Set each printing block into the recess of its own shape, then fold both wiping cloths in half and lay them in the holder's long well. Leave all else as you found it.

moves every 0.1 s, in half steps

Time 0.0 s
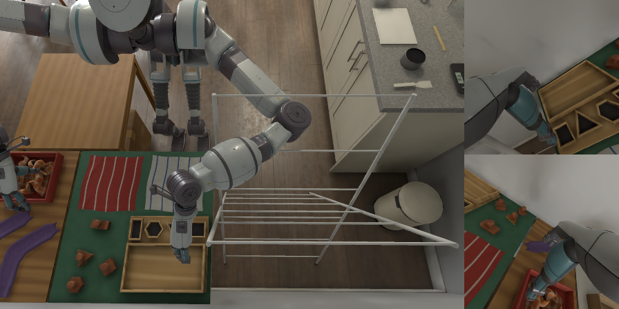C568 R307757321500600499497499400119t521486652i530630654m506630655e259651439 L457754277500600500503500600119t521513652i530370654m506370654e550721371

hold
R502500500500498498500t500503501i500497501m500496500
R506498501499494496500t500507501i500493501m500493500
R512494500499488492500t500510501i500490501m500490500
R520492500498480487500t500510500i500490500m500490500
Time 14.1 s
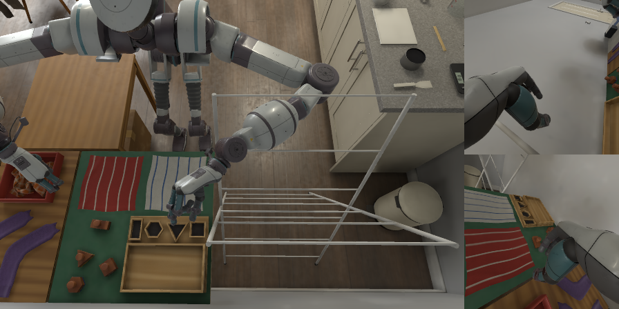C568 R330751331500600500566500425046t521525653i530591655m506591654e247716439 L462716287480554419570566526028t521475653i522409655m508446593e579719411

B493512502
B492514503
R502498500 B490516504
B489519504
B488521504
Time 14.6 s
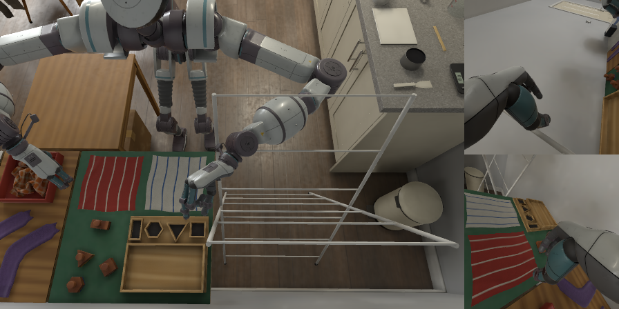C568 R339750334500600500567500426046t521525653i530591655m506591654e255716442 L472716291481554418570566527028t521475653i522409655m508446593e587719417

B487523505
B485525506
B484528506
B483530506
B482531507
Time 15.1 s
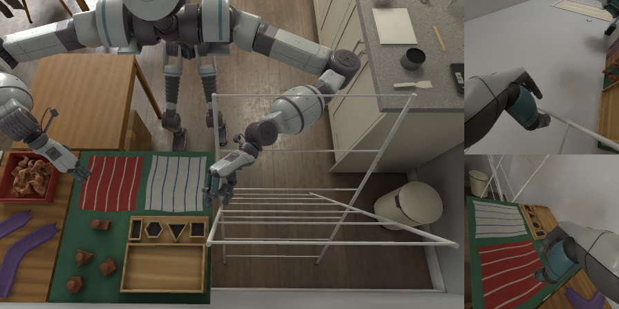C568 R356750340500600500569500427046t521525653i530591655m506591654e269716446 L489716300482554418569566529028t521475653i522409655m508446593e602719427

B481533507
B480534507
B479536507
B478537508
B478539509
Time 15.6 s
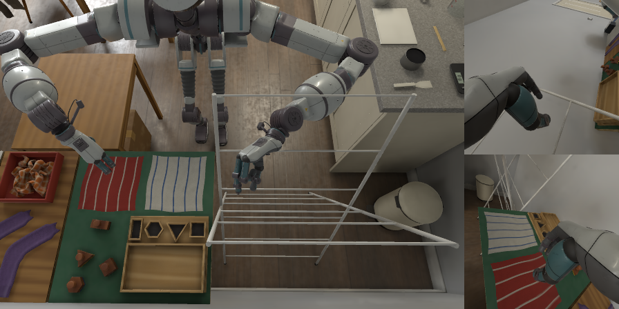C568 R378750349500600500571500429046t521525653i530591655m506591654e288716452 L512716312484554417569566530028t521475653i522409655m508446593e621719442

B477539509
B476540509
B476541509
B476542509
B475543509
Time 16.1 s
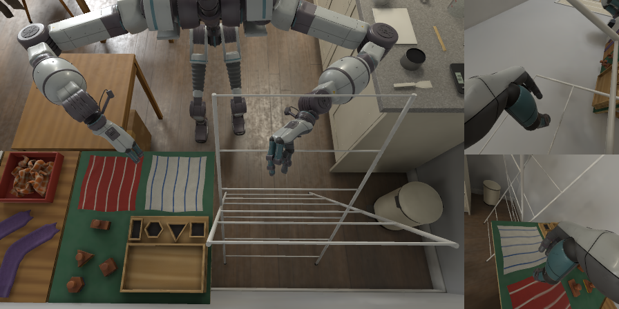C568 R403750359500600500573500431046t521525653i530591655m506591654e310716459 L538716326487554417568566532028t521475653i522409655m508446593e644719460

B475543509
B475543509
B475542509
B475542509
B475542509
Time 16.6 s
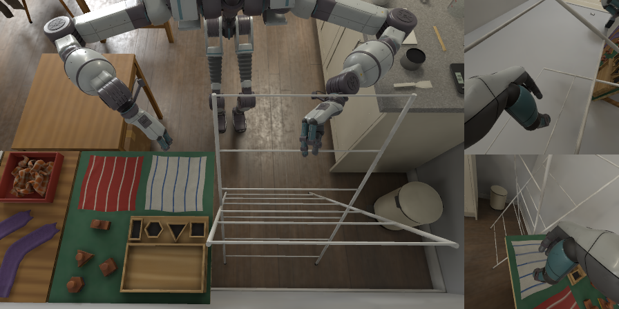C568 R429750371500600500575500434046t521525653i530591655m506591654e333716468 L565716343490554417567566535028t521475653i522409655m508446593e666719480

B476542509
B476542509
B476541509
B476540509
B477538509
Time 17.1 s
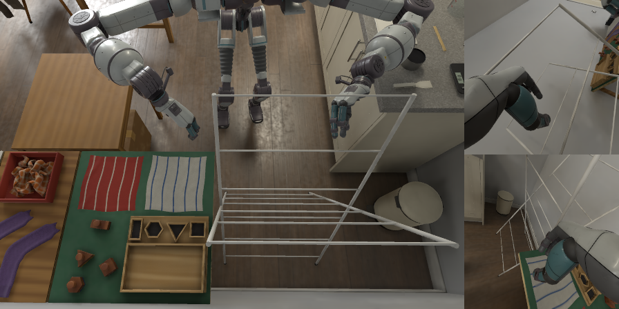C568 R454750383500600500577500436046t521525653i530591655m506591654e355716477 L591716359492554416565566537028t521475653i522409655m508446593e688719500

B478537508
B479536508
B480535507
B481534507
B482532507
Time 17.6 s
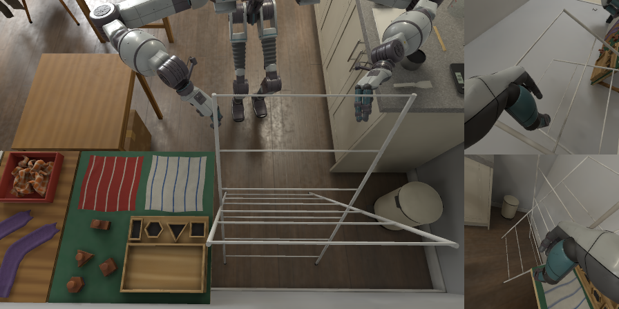C568 R475750395500600500579500438046t521525653i530591655m506591654e374716486 L613716374494554416564566539028t521475653i522409655m508446593e705719517

B483530507
B484528506
B485526505
B486523505
B487521505
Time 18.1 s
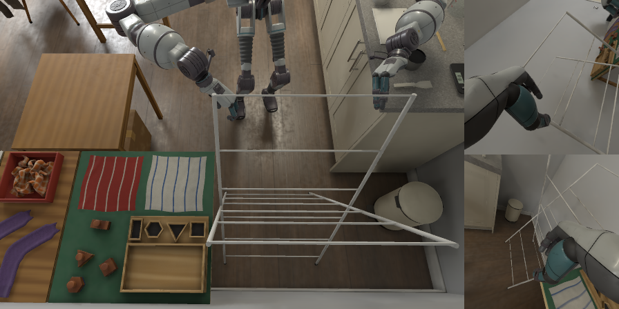C568 R491750404500600500580500440046t521525653i530591655m506591654e388716493 L630716386496554416563566540028t521475653i522409655m508446593e719719531

B489519504
B490517504
B492515503
B493512503
B495510502
